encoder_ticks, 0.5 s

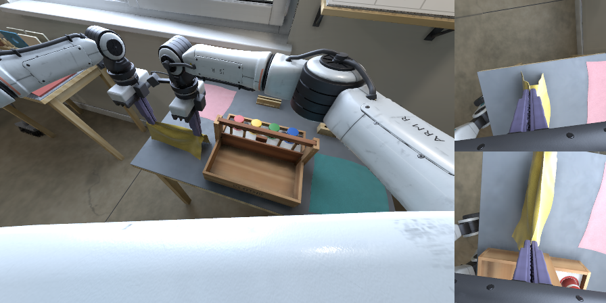R joints 85 -10 -90 55 -94 88 -5, 496 94 111, 0 0 -100, 94 -34 0, 2. L joints 86 40 -91 73 88 -86 -77, 559 274 111, -1 0 -100, 94 -34 -1, 2. Torso joints 348. Base. Head -2 58. Camera 139 -2 542, 53 -2 -85, -3 -100 0
3013,1935,1020,2670,974,3045,1987,2,3025,2499,1011,2881,3053,1073,1177,2,348,0,0,2048,2025,2709

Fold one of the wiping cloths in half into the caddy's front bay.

3063,1938,1061,2692,996,3103,2003,4,3078,2512,1028,2900,3078,1010,1184,4,349,0,0,2048,2025,2709
